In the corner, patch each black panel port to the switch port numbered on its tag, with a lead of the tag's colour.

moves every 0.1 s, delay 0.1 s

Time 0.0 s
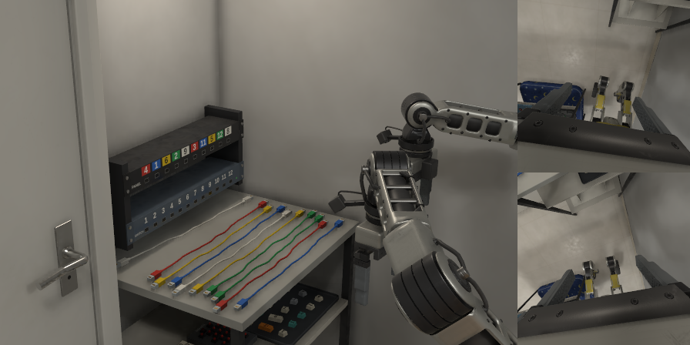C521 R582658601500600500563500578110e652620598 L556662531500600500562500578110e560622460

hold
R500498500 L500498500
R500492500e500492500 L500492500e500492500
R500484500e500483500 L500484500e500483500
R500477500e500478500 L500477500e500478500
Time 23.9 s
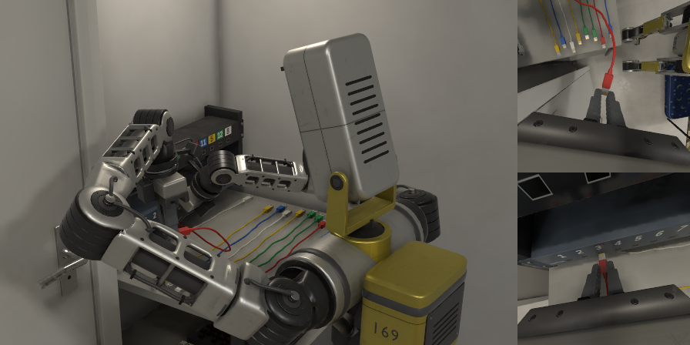C521 R453687651445576534553500585013e552661647 L463654565510599507556500417010e446612491

R494500504
R495500504
R496500504
R495500504
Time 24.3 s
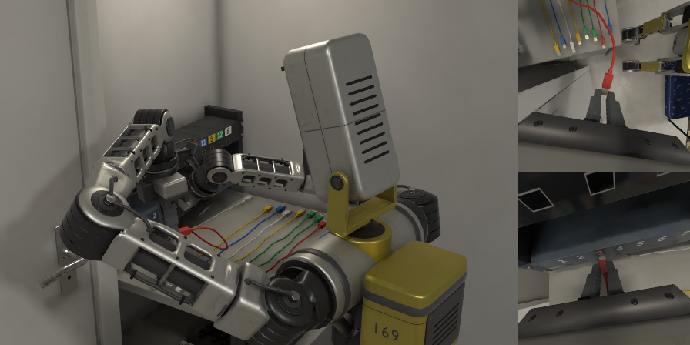C521 R451687651445576534553500585013e551661647 L463654565510599507556500417010e446612491

R495500504
R494500505
R494500505501500502500
R494500505
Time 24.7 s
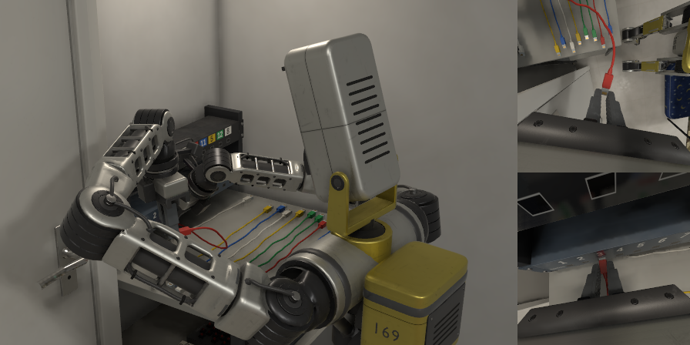C521 R451687652446577534552500585013e550661646 L463654565510599507556500417010e446612491

R494500505
R493500505
hold
hold
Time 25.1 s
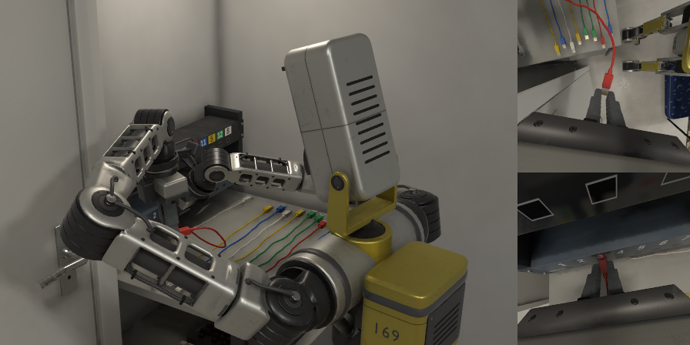C521 R450687652445577534552500585013e549661646 L463654565510599507556500417010e446612491

hold
R493500505
hold
R497500503
R501501501501500502510
R501501500501500502507
hold
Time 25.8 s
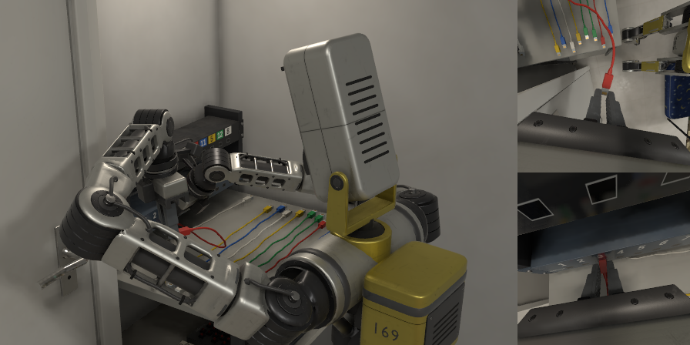C521 R450687652445576534552500585013e550661646 L463654565510599507556500417010e446612491

hold
R502498499
R507489495
R514477491499500499500
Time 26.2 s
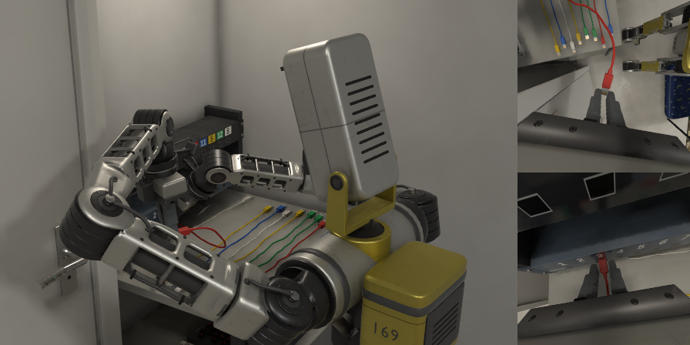C521 R451687652444576534552500585020e551661646 L463654565510599507556500417010e446612491

R523465486
R530457482 L501500502
R533454479 L508501513500502500500
R535454478e513477506 L516503526500503500500
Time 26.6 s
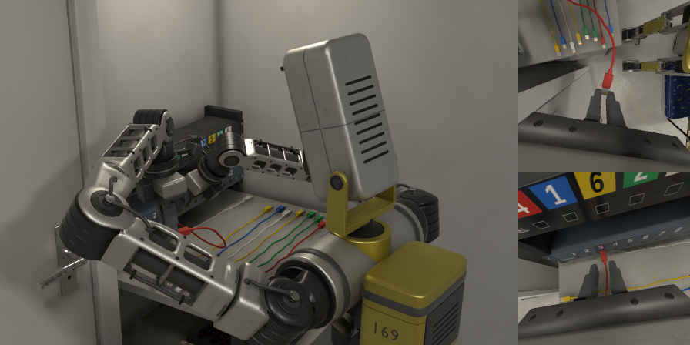C521 R460673647444576534552501585020e555656649 L463654565510599507556500417010e446612491

R537457477500496499500e517478505 L523504540500504500500
R539461476500490499500e521483505 L529505549501505500500
R538472476500482499500e529491506 L532506553501506500500
R535482478499476499500 L532506554500506500500
